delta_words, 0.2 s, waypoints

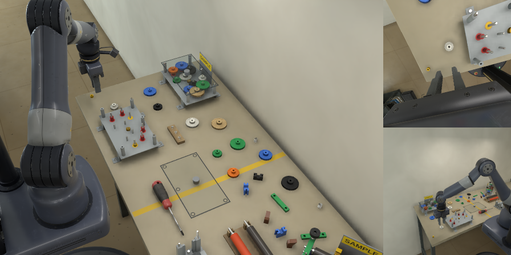R -352 983 1227, 0 100 -1, 44 -1 -90, 26. Base. Camera 1907, 0 70 72, 100 1 0

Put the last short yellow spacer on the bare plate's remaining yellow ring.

R left 40 down 44 away 59 tipaway 0 B500500500
